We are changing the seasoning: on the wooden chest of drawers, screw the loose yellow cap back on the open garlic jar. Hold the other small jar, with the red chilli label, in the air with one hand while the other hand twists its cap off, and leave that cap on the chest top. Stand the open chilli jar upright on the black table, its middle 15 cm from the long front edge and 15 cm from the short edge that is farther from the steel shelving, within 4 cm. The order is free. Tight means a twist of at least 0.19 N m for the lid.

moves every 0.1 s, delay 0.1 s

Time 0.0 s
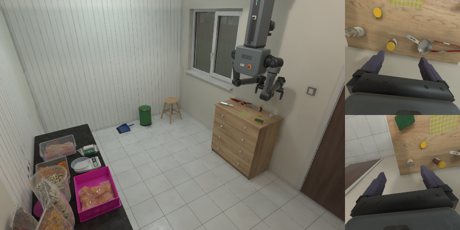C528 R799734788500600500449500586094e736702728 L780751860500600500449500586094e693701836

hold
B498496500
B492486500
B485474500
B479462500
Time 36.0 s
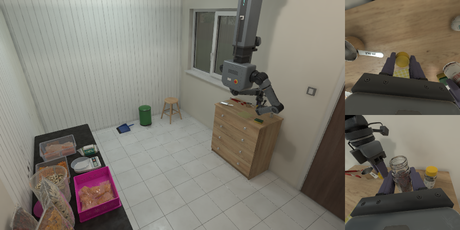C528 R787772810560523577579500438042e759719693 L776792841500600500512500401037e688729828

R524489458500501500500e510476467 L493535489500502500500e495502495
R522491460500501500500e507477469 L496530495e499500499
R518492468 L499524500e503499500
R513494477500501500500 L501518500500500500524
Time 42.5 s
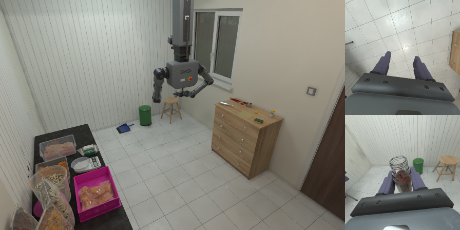C528 R500767909427523564566500575042e609707871 L441777870500600500600500507061e448734784

B523507530
B529509537
B533510543
B537512549
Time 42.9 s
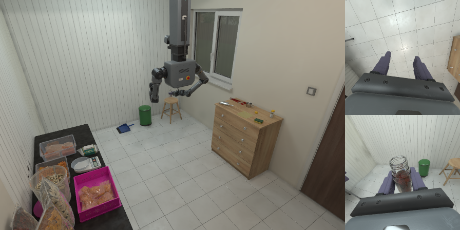C528 R478767915421523556558500582042e589707889 L424777870500600500599500517061e439734784

B541513554
B545515559
B548516564
B551517568
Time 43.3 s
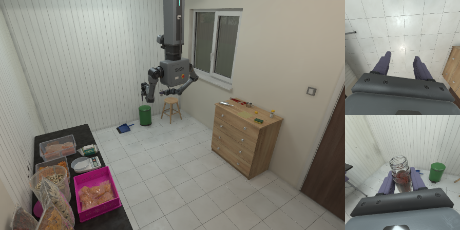C528 R440767919412523542543500590042e552707914 L394777865500600500594500534061e424734784

B553518571
B556519575
B558520577
B560521579
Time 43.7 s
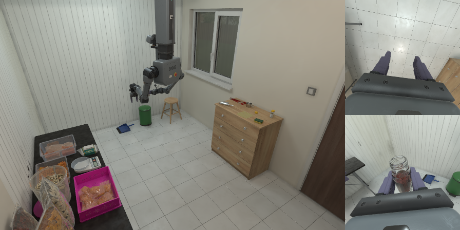C528 R391767914405523521521500598042e500707935 L358777852500600500584500554061e405734778

B561522581
B561522581
B561521581
B560521581
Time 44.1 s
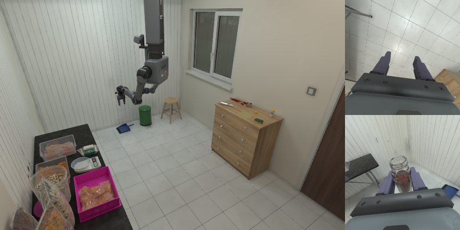C528 R339767896403523496496500600042e439707944 L323777827500600500568500573061e387734768

B560521580
B559521578
B557520577
B555519574
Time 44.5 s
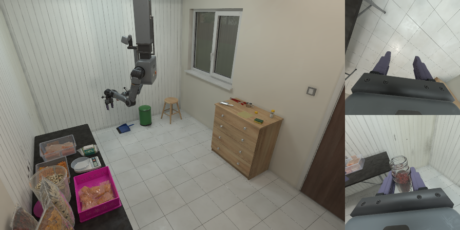C528 R294767866407523472471500596042e380707937 L295777795500600500548500588061e372734754

B553518570
B550516566
B547515562
B543514557
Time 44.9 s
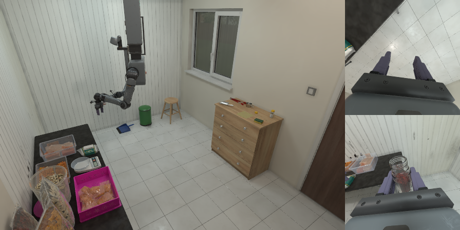C528 R262767831415523453451500587042e332707920 L278777763500600500527500596061e362734739

B539513552
B535511546
B531509540
B526508534
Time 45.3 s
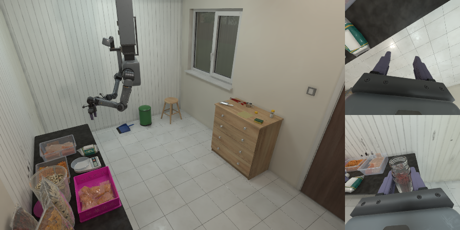C528 R244767802423523440438500579042e301707902 L271777737500600500512500599061e358734728

B521507528
B516505522
B511503515
B506501507
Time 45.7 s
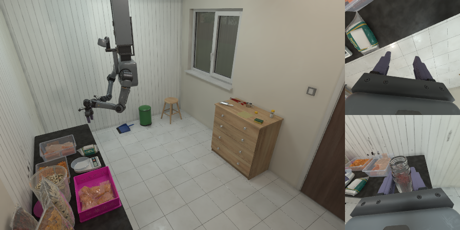C528 R237767786428523434432500573042e287707892 L269777723500600500504500600061e356734722

hold
hold
hold
hold
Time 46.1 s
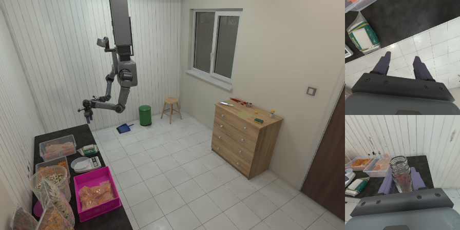C528 R236767785429523434432500573042e287707892 L269777723500600500503500600061e356734722

hold
hold
R500500500
R500503500e500504500 L500504500e500504500
R500510500e500510500 L500510500e500510500
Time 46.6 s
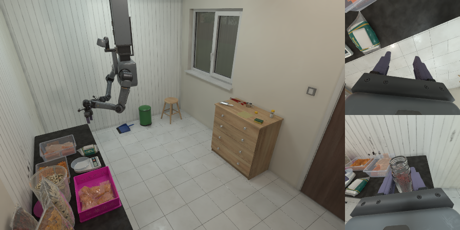C528 R236767785429523434432500573042e287708892 L269777723500600499503501600061e356735722

R500517500e500517500 L500517500e500517500
R500522500e500521500 L500522500e500520501
R500526500e501523498 L500526500e501521502
R500523500e501521499 L500524500e501520502
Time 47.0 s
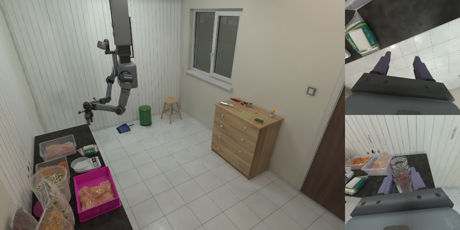C528 R236776785429523433432500573042e287717891 L269786723500600500503500600061e356743723

R500519500e500519500 L500520500e500520500
R500518500e500519501 L500518500e500520499
R499519500e500519501 L500519500e500520499
R500518500e500519501 L500519500e500520500
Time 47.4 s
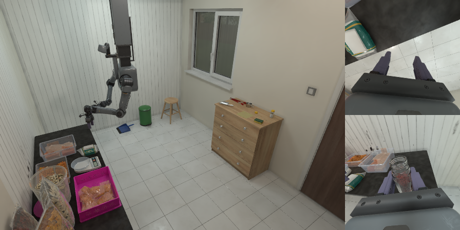C528 R236785785429523434432500573042e287726891 L269795723500600500503500600061e356752723

R500518500e500519501 L500519500e500520500
R500520501e500520500 L500520500e500520500
R500520501e500520500 L500520500e500520500
R500518500e500519501 L500518500e500520499
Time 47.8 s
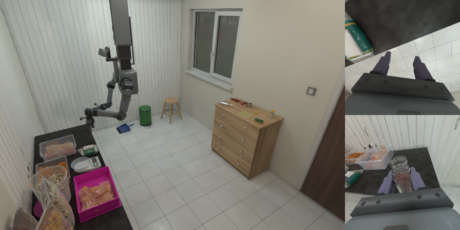C528 R236794785429523434432500573042e287735891 L269804723500600500503500600061e356761723

R499514500e499517502 L500514500e499519498
R499508500e499511502 L500508500e499513498
L499502500
hold
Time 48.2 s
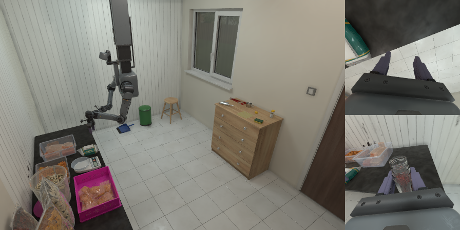C528 R236799785429523434432500573042e287739892 L269809723500600500503500600061e356767722

hold
hold
R489502493
R477505485
